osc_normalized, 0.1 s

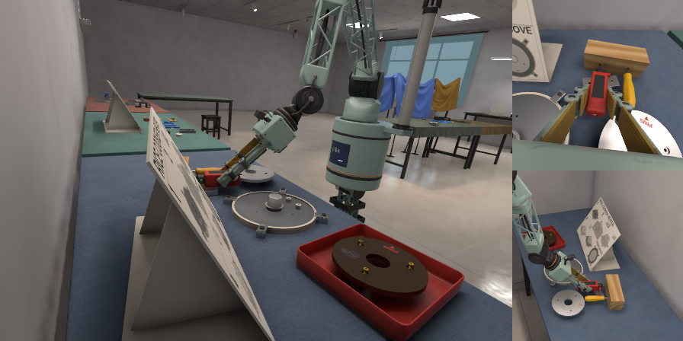R 880 252 51, 68 -19 -71, -28 -96 0, 41. Camera 1217 1007 336, -49 -82 -30, -87 49 8

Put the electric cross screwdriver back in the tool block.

[0.000, 0.000, 0.000, 0.000, 0.000, 0.000, 0.67]
